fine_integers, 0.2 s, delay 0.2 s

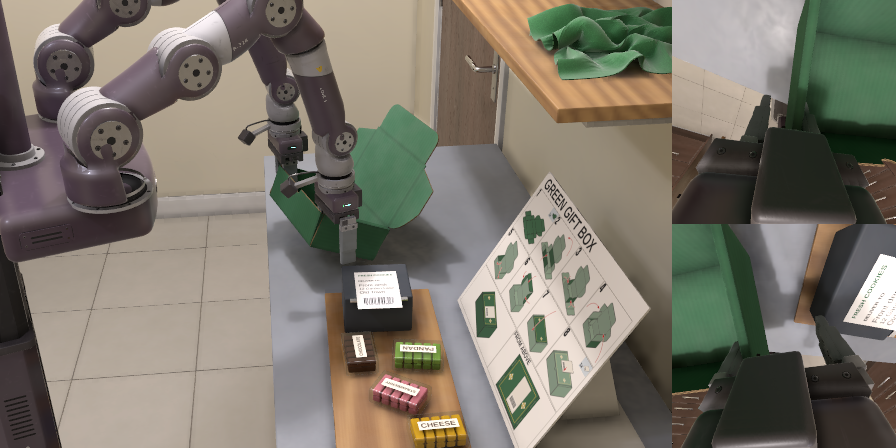R 464 -140 963, 1 0 -100, 0 -100 0, 85. L 465 133 966, 0 1 -100, -6 -100 -1, 38. Base. Camera -74 -1398 1768, 34 80 -49, 92 -40 -2
46356,-14038,96275,-31378,39,-123,8544,46500,13273,96562,-31297,873,52,3757,0,0,0

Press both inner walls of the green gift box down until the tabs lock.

45333,-13872,95139,-31849,-410,-107,8146,44761,13431,92937,-31413,876,-25,4057,14,-10,-7
